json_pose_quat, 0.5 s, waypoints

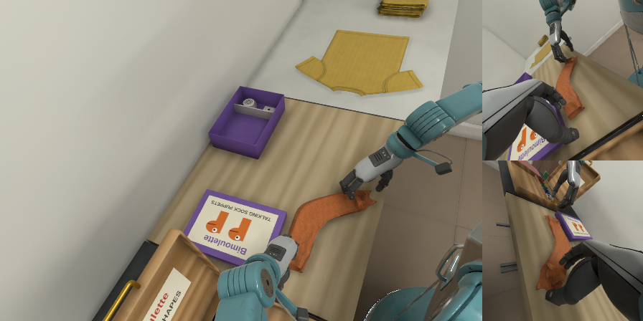R 387 4 823, 2 4 -100, 46 89 5, 57, tips 16 11 124, 21 83 126, 4 83 125. L 362 293 857, 0 0 -100, -49 87 0, 53, tips 15 -13 124, 21 -81 125, 4 -81 125. Base. Camera 168 425 1544, 56 -28 -78, -61 -78 -16
{"right": {"position": [0.387, 0.004, 0.823], "rotation": [0.007, 0.235, 0.972, 0.023], "gripper": 0.057, "thumb": [0.016, 0.011, 0.124], "index": [0.021, 0.083, 0.126], "middle": [0.004, 0.083, 0.125]}, "left": {"position": [0.362, 0.293, 0.857], "rotation": [0.000, 0.255, -0.967, 0.000], "gripper": 0.053, "thumb": [0.015, -0.013, 0.124], "index": [0.021, -0.081, 0.125], "middle": [0.004, -0.081, 0.125]}, "base": [0.000, 0.000, 0.000]}

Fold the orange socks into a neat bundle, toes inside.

{"right": {"position": [0.387, 0.005, 0.799], "rotation": [0.005, 0.235, 0.972, 0.019], "gripper": 0.045, "thumb": [0.016, 0.018, 0.124], "index": [0.021, 0.077, 0.126], "middle": [0.004, 0.078, 0.125]}, "left": {"rotation": [0.002, 0.251, -0.968, 0.000], "gripper": 0.054, "middle": [0.005, -0.080, 0.125]}}
